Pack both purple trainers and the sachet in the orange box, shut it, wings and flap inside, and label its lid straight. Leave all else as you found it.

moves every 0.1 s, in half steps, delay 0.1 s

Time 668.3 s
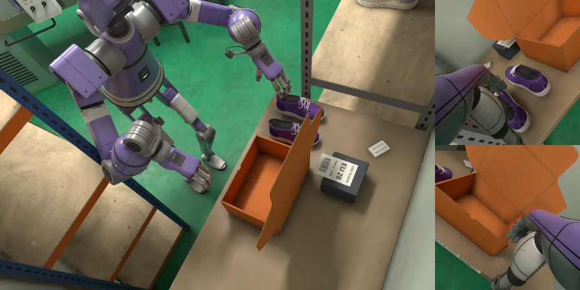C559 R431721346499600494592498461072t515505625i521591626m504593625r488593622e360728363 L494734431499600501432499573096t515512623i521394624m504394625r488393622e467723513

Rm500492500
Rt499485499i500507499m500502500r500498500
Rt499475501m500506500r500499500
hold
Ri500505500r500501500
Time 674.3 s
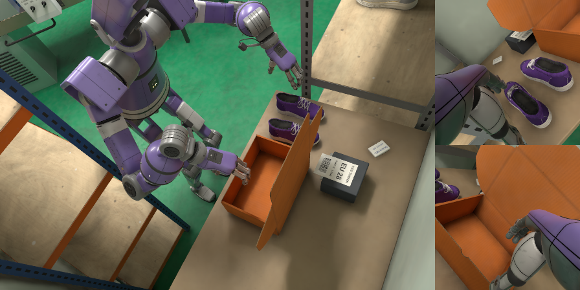C559 R460722348507599491598492484076t515501625i521593626m504592625r488593622e382729348 L504733440500600500431500572096t515512623i521394624m504394625r488393622e469721518

R535514595491450487500 L452482590496544498500e430464605
R533514596491450494500 L451484588494544499500e415492579
R531512597490450499500 L451488588491540497500e398526549
R528512599489450505500 L452494593486532493500e382554526
R525512599488452508500 L454504593475520488500
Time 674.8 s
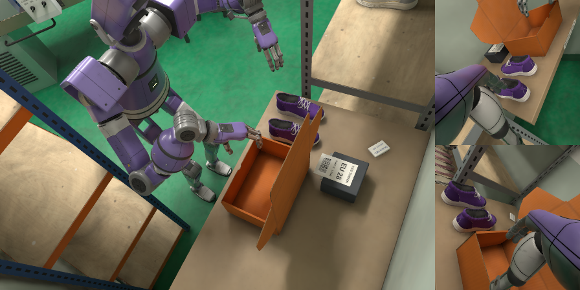C559 R469725373518598488594486531076t515501625i521593626m504592625r488593622e386732353 L491729463503600493462507592096t515512623i521394624m504394625r488393622e449718541

R526512600488452508500 L457512589466508485500
R526512600488450508500 L465520577457494483500
R527516598487452509500 L474526561458484485500
R531520600486450507500e562472528 L479528548462482487500
R531522593486452507500e558456511 L485522534472486490500
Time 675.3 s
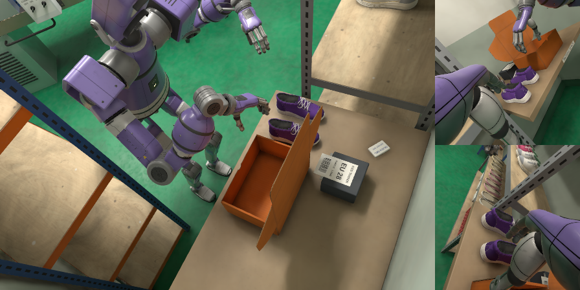C559 R477729400516597484572500570076t515501625i521593626m504592625r488593622e402728359 L483733482518590460465544583096t515512623i521394624m504394625r488393622e410737533

R526522579487460506500e551452504 L493512519485492496500
R520520559491470504500e542468513
R512510533497482502500
hold
R500498500500500500500
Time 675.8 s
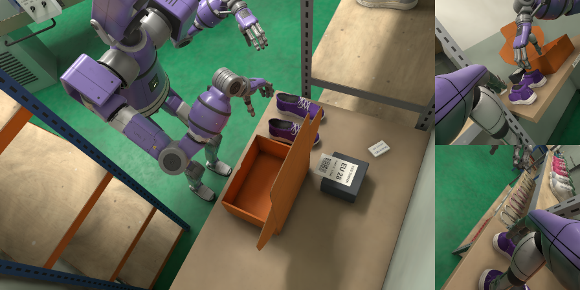C559 R482734415517596479549510587076t515501625i521593626m504592625r488593622e415720363 L481734485523585453463553577096t515512623i521394624m504394625r488393622e400741525

hold
R500500500
hold
B508497503
B523493508
L502502496500500500500 B538488513
